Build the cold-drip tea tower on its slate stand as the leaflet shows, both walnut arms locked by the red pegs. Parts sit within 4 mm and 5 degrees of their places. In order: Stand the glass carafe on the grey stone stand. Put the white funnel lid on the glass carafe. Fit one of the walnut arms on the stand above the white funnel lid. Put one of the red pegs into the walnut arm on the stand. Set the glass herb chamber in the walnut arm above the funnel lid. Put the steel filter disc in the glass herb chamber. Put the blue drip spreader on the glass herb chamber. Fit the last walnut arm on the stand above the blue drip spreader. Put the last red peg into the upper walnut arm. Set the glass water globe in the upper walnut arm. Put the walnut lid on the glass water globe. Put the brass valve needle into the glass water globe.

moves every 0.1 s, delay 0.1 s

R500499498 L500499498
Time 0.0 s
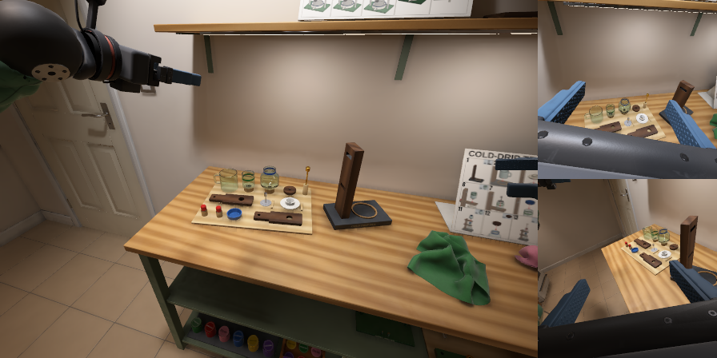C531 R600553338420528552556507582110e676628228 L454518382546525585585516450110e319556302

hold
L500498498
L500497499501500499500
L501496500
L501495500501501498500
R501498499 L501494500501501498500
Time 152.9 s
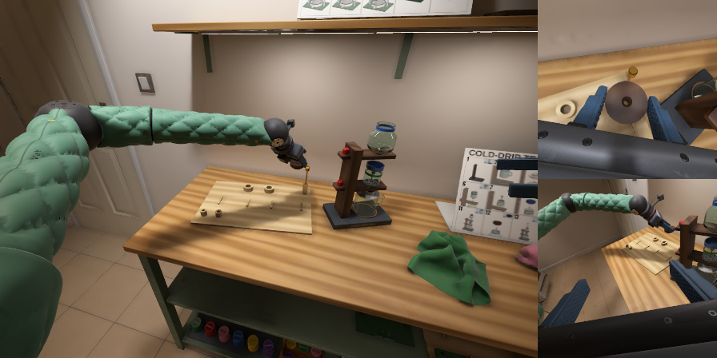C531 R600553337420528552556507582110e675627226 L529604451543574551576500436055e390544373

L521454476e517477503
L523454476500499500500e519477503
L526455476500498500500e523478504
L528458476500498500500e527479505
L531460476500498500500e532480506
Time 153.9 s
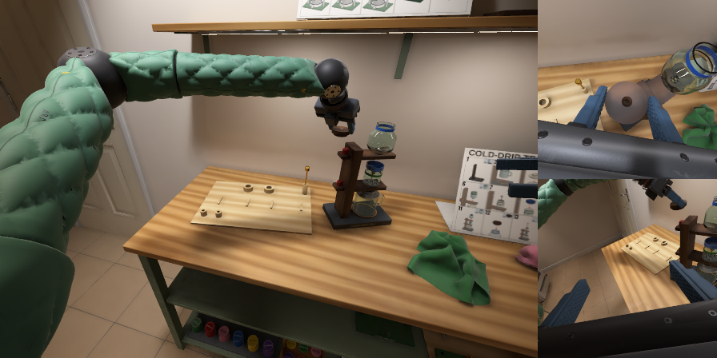C531 R600553337420528552556507582110e675627227 L561562427538575553580501441055e415517376

L545476478500498500500e550484503
L544479479e550487502
L538485483e544493502
L528490488
L513494494
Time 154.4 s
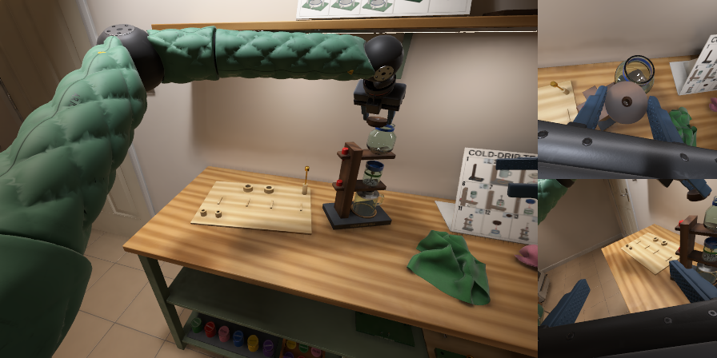C531 R599553337420528552556507582110e674627227 L582554418537576554582502442055e435510376

hold
L498498500
hold
L500499500
L504499506500499500500
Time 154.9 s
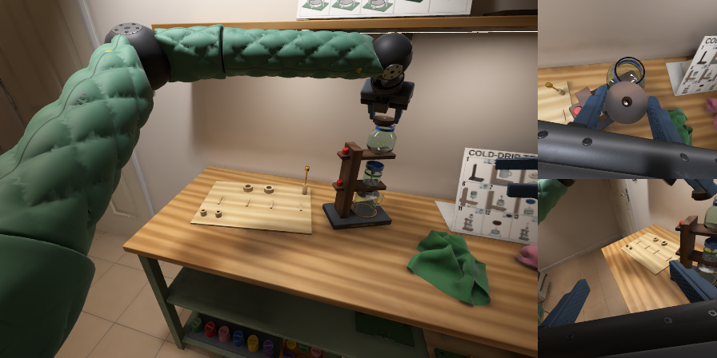C531 R599553337420528552556507582110e674627227 L583553418537575554581501442055e436510376

L508499513
L512499519
L513499520
L512500520
L511501517
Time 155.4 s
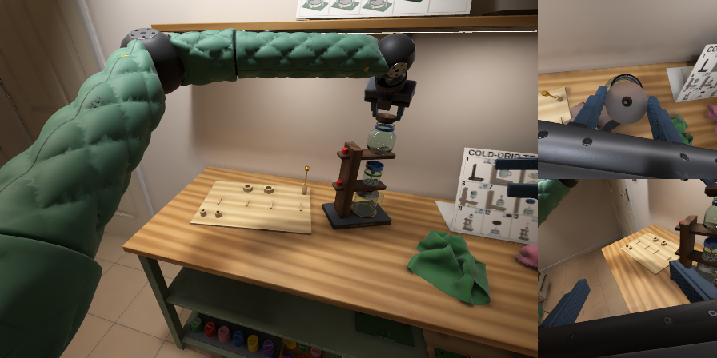C531 R599553337420528552556507582110e674627227 L589554427537576554582501443055e444512377

L507504511
L502507505e512506502
L499508501e508506502
L498506499
hold
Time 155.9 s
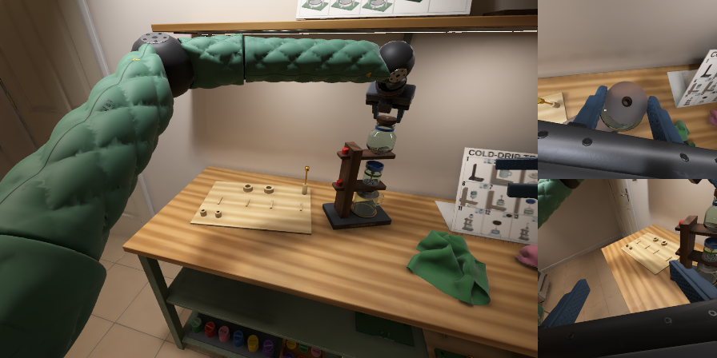C531 R599553337420528552556507582110e674627227 L592557430537575554582501443055e446514377

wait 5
L498498499
hold
L498498499
hold
hold
L498499499
L497500499
hold
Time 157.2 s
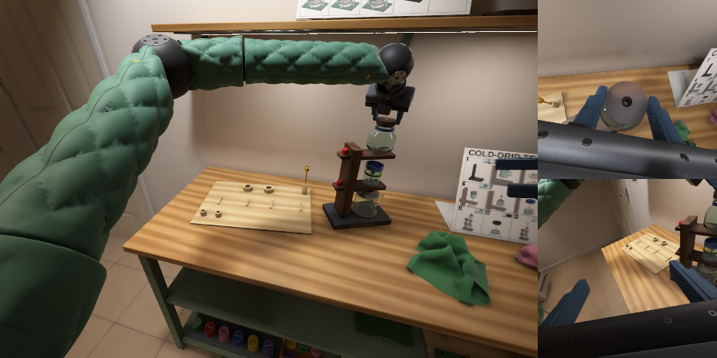C531 R599553337420528552556507582110e674627227 L592558430537575554582501443055e446514377

L498500499
hold
L498499499500500500517
hold
hold
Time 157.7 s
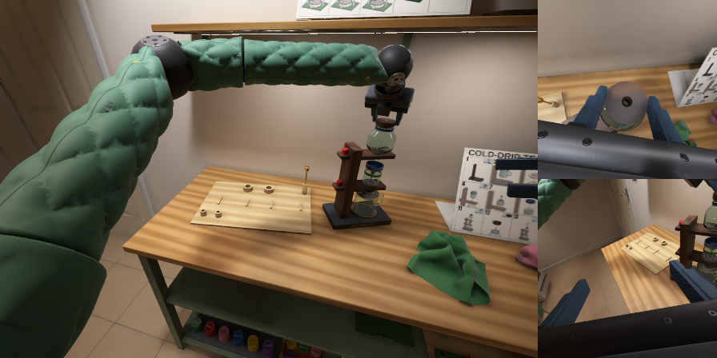C531 R599553337420528552556507582110e674627227 L591559430537575554582501443056e445515378

hold
hold
hold
L495491494
L490484489501500500500
L478481490503501498500
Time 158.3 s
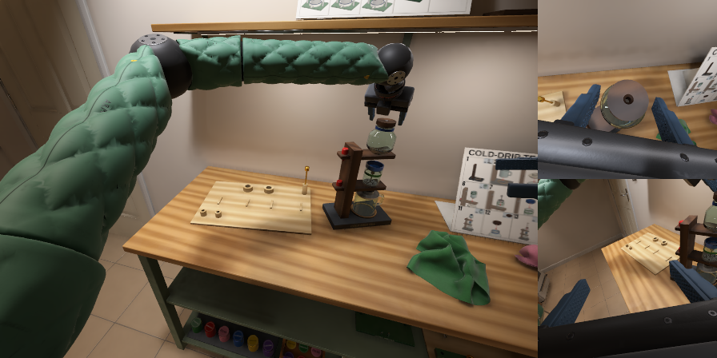C531 R599553337420528552556507582110e674627226 L590557429537575554582501443072e445514377

L466485495506502495500
L454493505507503494500
L448502512508504494474e447516500
L448513518507503494500e448521499
L452521520506503494500e453526499
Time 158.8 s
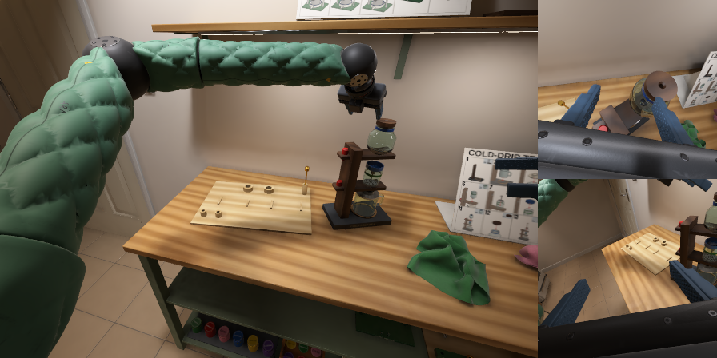C531 R599553337420528552556507582110e675627227 L571554430545566560579501439072e424515376

L457528522505503495500
L461532523505502496500
L465536523505502496500e470534500
L467540522504502496500e475534500
L469542521504502496500e478536500
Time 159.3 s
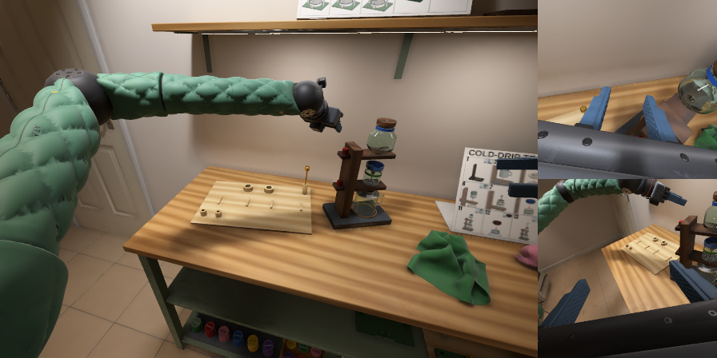C531 R600553337420528552556507582110e675627226 L551570442553556564577501436046e401529375

L471545520504501496500e481537500
L474546517504501496500e485538500
L476547515503501497500e486537499
L477548514503501498500e489536499
L478548512502501498500e492534499
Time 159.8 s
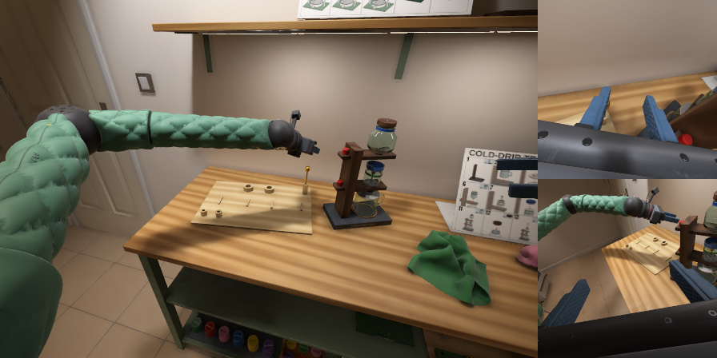C531 R600553337420528552556507582110e675627226 L538594451557549566575500434046e389546373

L482541509
L486530505
L492515502
hold
hold
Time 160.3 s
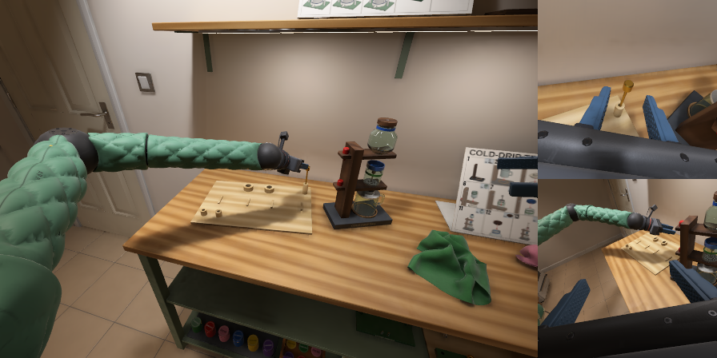C531 R600553337420528552556507582110e675627226 L532610455559547566575500434046e384558372

hold
hold
hold
L500499499
hold
hold
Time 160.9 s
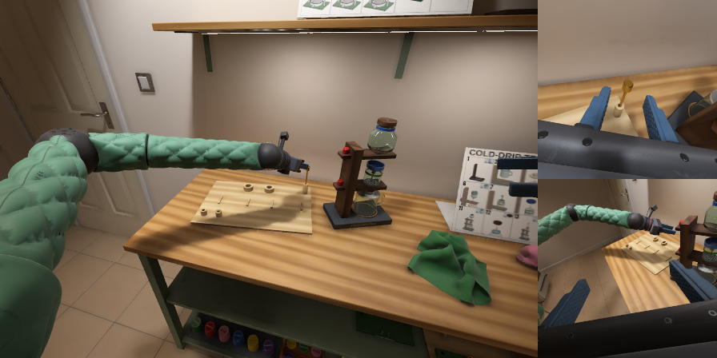C531 R600553337420528552556507582110e675627227 L532610455559547566575500434046e384558372

hold
L506505506501500500500
L513511513502500501500e523506511
L518515518
L517511518
L513510515
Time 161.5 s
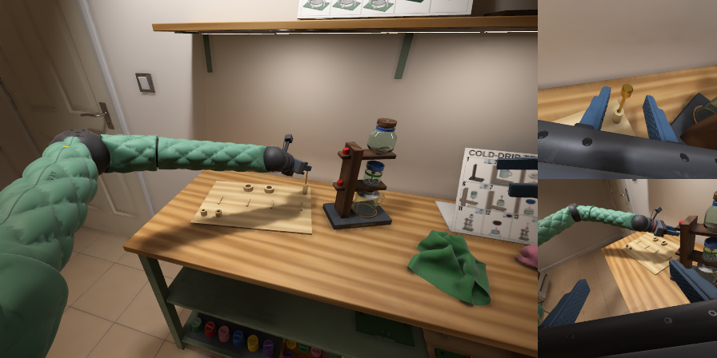C531 R600553337420528552556507582110e675627226 L537614460558547567575502434046e391560375

L509507511
L504503506
hold
hold
L499498499500500500460
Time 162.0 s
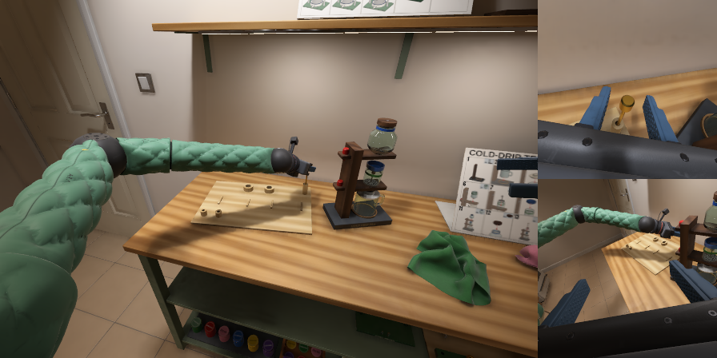C531 R600553337420528552556507582110e675627226 L541618465558547567575502434046e396563377

L499498499500500500460
L499499500500500500460
L499499499500500500466
hold
hold
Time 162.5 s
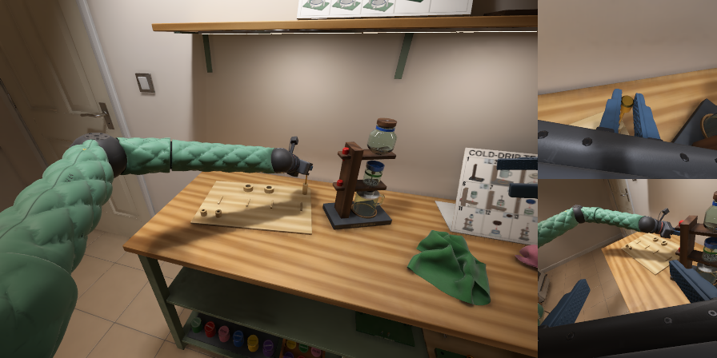C531 R600553337420528552556507582110e675627226 L541618465558547567575502434017e396563377

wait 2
L499488499e505492502
L499476499e504485502
Re499500502 L499466499e504479501
L499467498e504480501
L499465498e505480501
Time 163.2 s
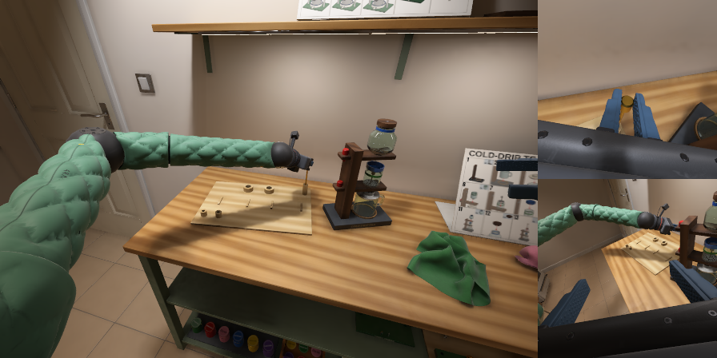C531 R600554337420528552556507582110e675628226 L541609465558547567575502434017e396556377

L501460497e504477500
L503453493e506473500
L506446488500499500500e508471500
L509443484e508469499
L512444480500499500500e512471500
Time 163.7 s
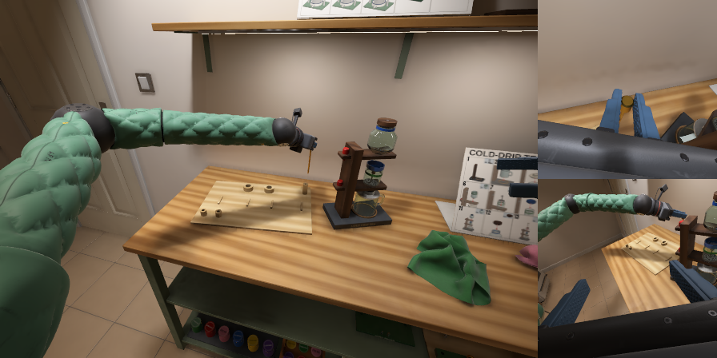C531 R600553337420528552556507582110e675627226 L543586461557547567575502434017e396541375

L513446478500498500500e513473500
L515446477e515474500
L517448476500498500500e517474500
L519448474e519474500
L521450472499498500500e522474500
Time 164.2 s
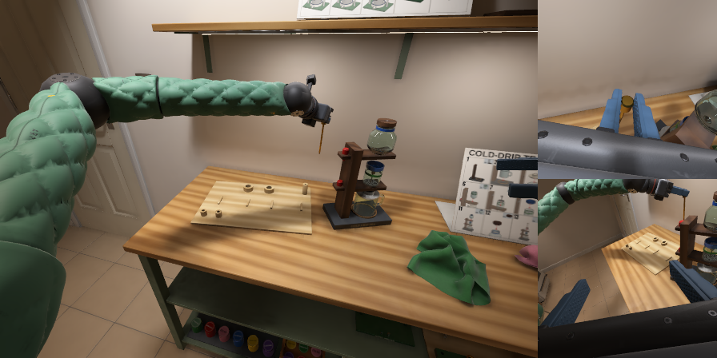C531 R600553337420528552556507582110e675627226 L550562452556547568577502436017e399529374

L522453472e524476500
L526453472500498500500e527475500
L527455473500498500500e531477501
L531458472500498500500e536476501
L535462472500498500500e541477500
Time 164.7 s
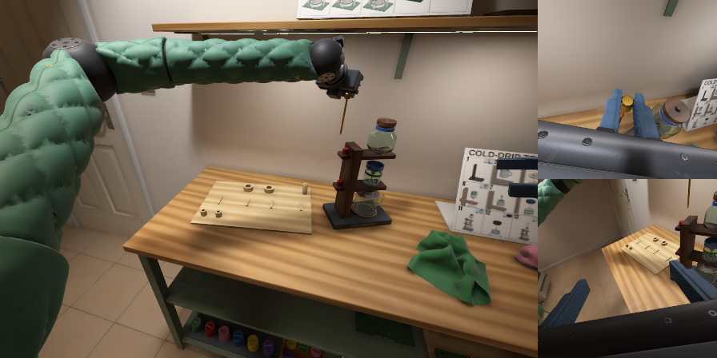C531 R600553337420528552556507582110e675627226 L565536437553548570579502439017e413512373

L540467474500497499500e547478500
L544473476499497499500e552483501
L540481481e548488501
L531489487500499500500
L516494493
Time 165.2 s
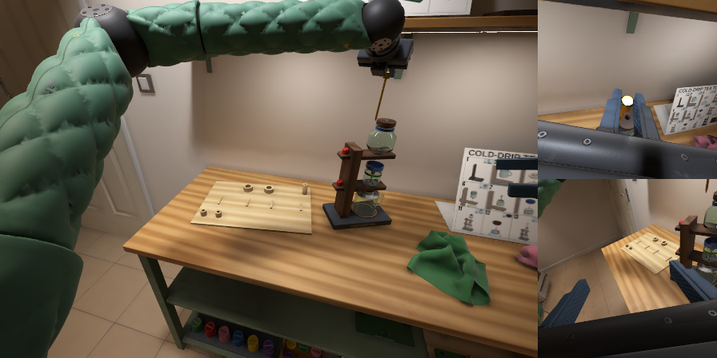C531 R600553337420528552556507582110e675627227 L584524426550549571581501442017e430503372

hold
hold
hold
hold
hold
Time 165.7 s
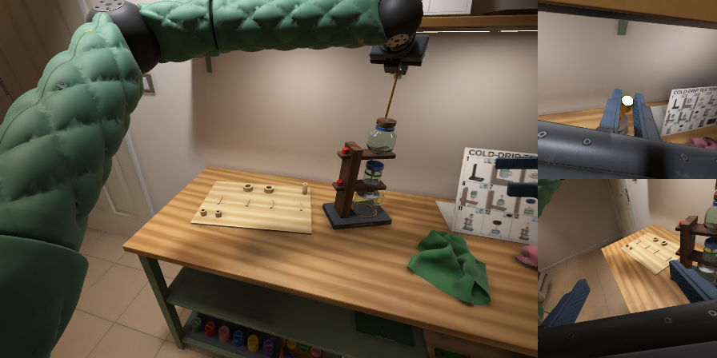C531 R599553337420528552556507582110e675627227 L588522424550548572582501442017e434502372

L504499506
L508499513
L510502516
L508504514
L504506508
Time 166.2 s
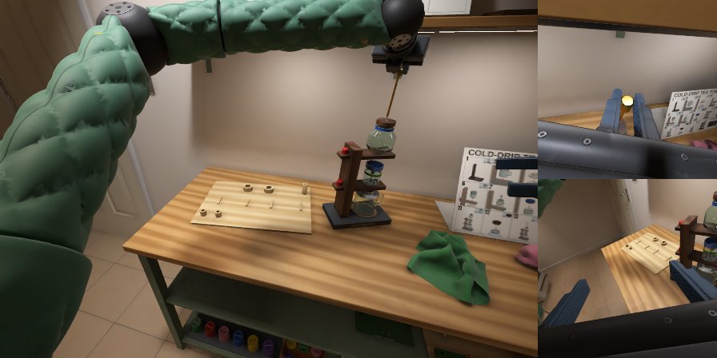C531 R599553337420528552556507582110e675627227 L592523429550549572582501442017e438503373

L500506502
L498506499
L498506498e505504502
L498504499e507503502
hold
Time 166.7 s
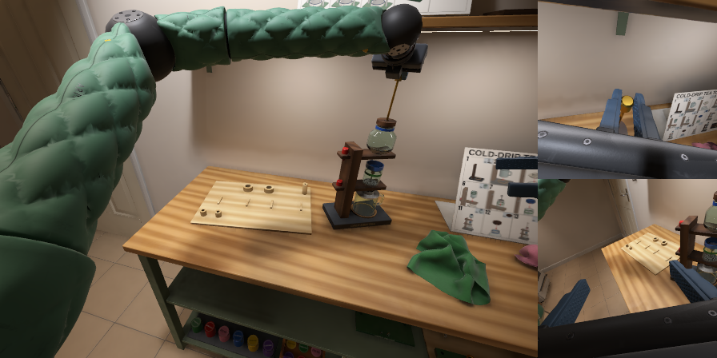C531 R599553337420528552556507582110e675627226 L593527431550548572582501442017e439505374

hold
hold
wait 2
L497497498
hold
hold
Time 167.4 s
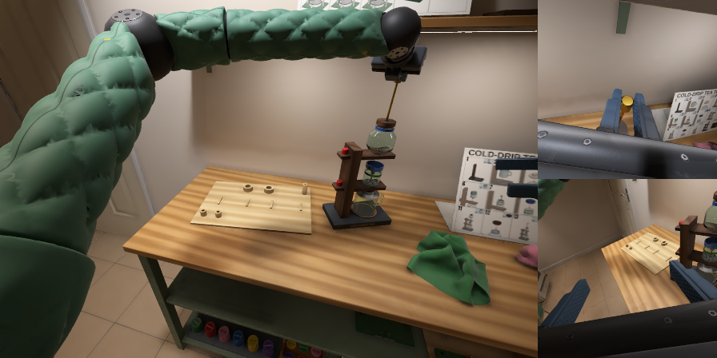C531 R599553337420528552556507582110e675627226 L593528431550548572582501442017e439505374

hold
L498508499
L498517499
L498524500
L498525500
L497525499e505515506
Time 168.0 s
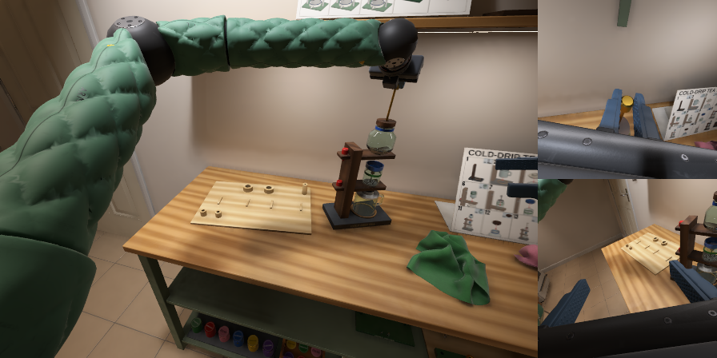C531 R599553337420528552556507582110e675627227 L592534431550548572582501442017e439508375

L497524498e506513505
L498525498e506515506
L498525499e506518507
L498523499e506516506
L498521499
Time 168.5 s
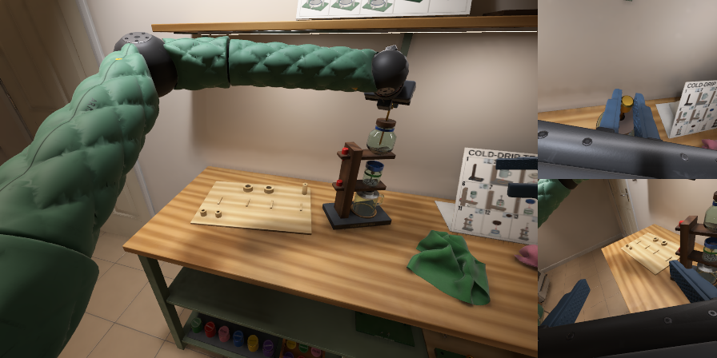C531 R599553337420528552556507582110e675627226 L592547431550548572582501442017e438514377

L498515499
L498510499
L498504499
L498501499500500500517
hold
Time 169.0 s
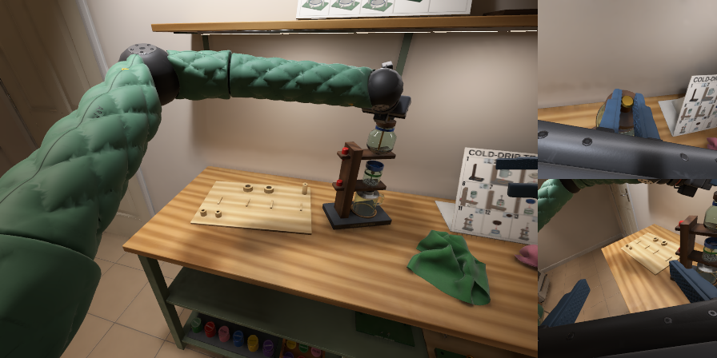C531 R599553337420528552556507582110e675627226 L592555431550548572582501442017e438518379

hold
hold
hold
hold
L494493492
L488488483
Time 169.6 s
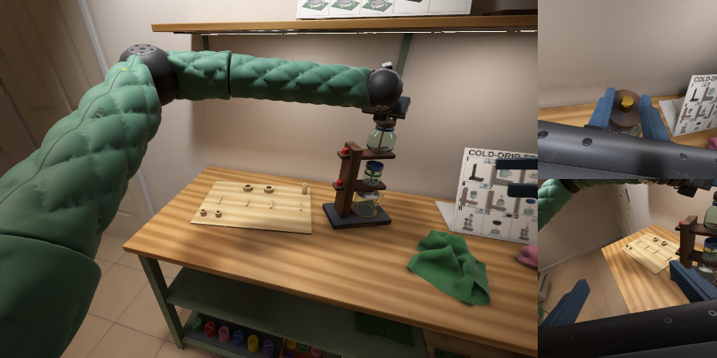C531 R599553337420528552556507582110e675627226 L592555431550548572582501442034e438518379

L483483477e490490496
L480481474
L477477469
L475476465
L474474464e481486492
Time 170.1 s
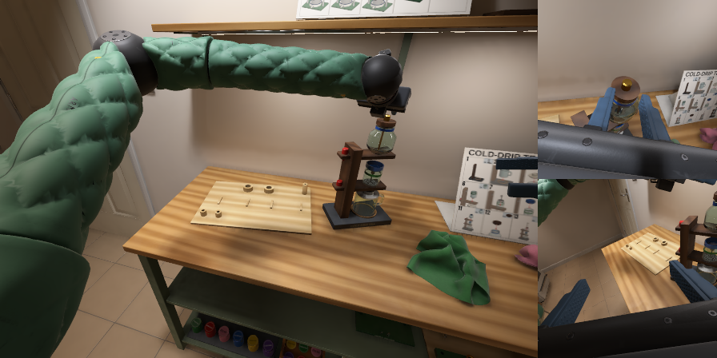C531 R599553337420528552556507582110e675627227 L583546418550548572582501442034e429513376

L474474463500500500540e481484491
L474474463500500500540e482484490
L474476465499500500540
L479480471499500500540
L484484479500500500537
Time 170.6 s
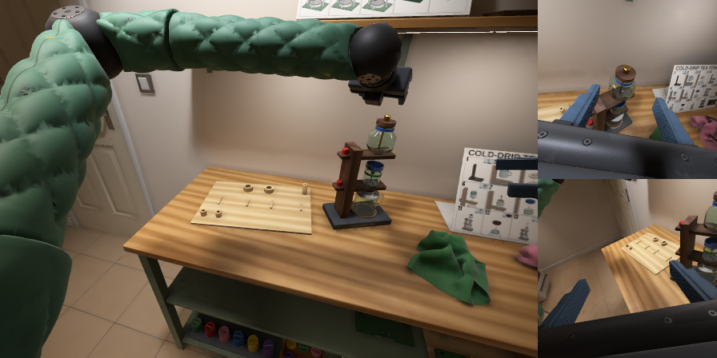C531 R600553337420528552556507582110e675627227 L570534400550548572582501442074e417504371

L491492488
hold
hold
hold
hold
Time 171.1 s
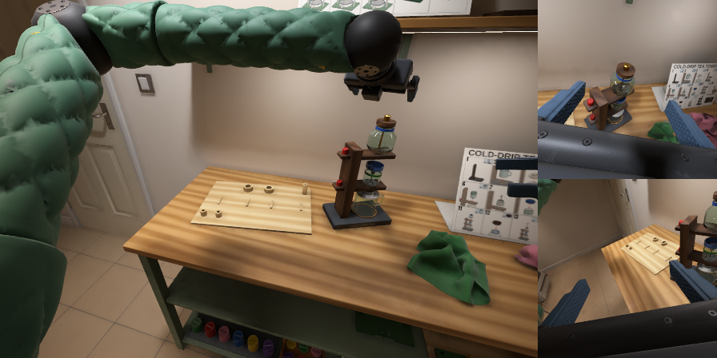C531 R600553337420528552556507582110e675627227 L568532396550548572582501442110e414502369

hold
hold
hold
hold
hold
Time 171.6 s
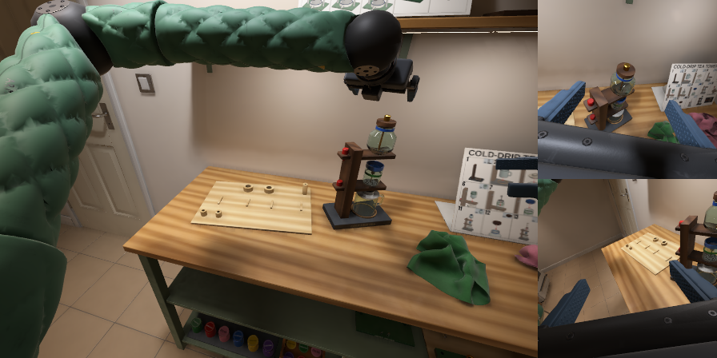C531 R600553337420528552556507582110e675627227 L568531396550548572582501442110e414502369

L498498499
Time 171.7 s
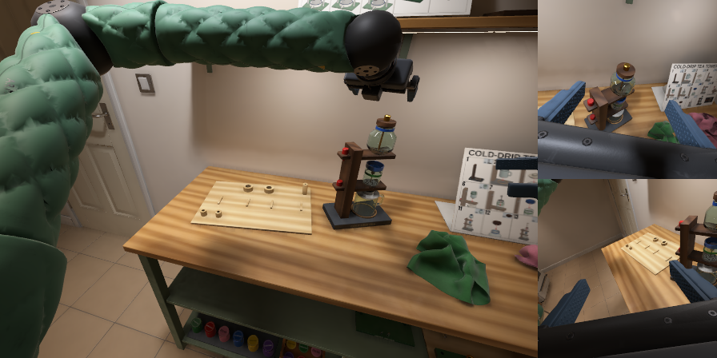C531 R600553337420528552556507582110e675627227 L568531396550548572582501442110e414502369

done
